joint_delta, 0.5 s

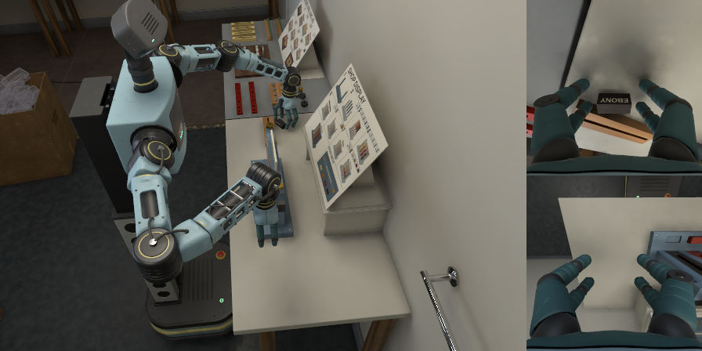R joints 53 87 -54 131 88 -90 -46, 352 -318 241, 0 0 -100, 0 100 0, 60, tips 19 -38 131, 19 38 131, -19 38 131, -19 -38 131. L joints 65 45 -96 43 100 -71 116, 500 430 20, -15 -8 -98, 50 -86 0, 65, tips 18 41 131, 19 -41 131, -19 -41 131, -19 41 131. Torso joints 784. Base. Camera 318 -976 1180, 3 68 -73, 100 -9 -4

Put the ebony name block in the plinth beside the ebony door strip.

R500500500500500500500501t500500500i500500500m500500500r500500500 L500501500501500501501480t500490500i500510500m500509500r500491500
